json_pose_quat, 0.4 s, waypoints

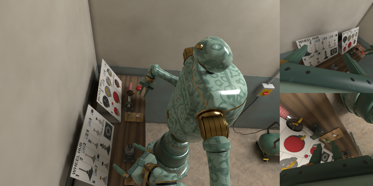R 295 -244 151, 32 38 -87, -89 43 -14, 28. L 385 333 433, 68 -58 -44, -65 -76 1, 110. Base. Camera 383 608 1177, -5 -64 -76, -100 -1 8
{"right": {"position": [0.295, -0.244, 0.151], "rotation": [0.245, -0.530, 0.809, 0.072], "gripper": 0.028}, "left": {"position": [0.385, 0.333, 0.433], "rotation": [0.184, 0.798, -0.292, 0.494], "gripper": 0.110}, "base": [0.000, 0.000, 0.000]}

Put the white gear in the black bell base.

{"right": {"position": [0.299, -0.219, 0.134], "rotation": [0.142, -0.210, 0.940, 0.230]}, "left": {"position": [0.385, 0.333, 0.434]}}
